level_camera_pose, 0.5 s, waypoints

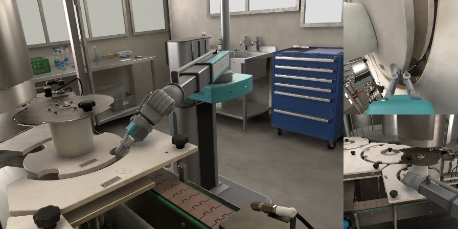R -192 381 824, -71 65 -28, 60 76 23, 0. Camera 371, -3 32 95, 100 8 0
R452595456429565472560576523000

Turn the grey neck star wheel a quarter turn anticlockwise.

R451595462430564469559576526000
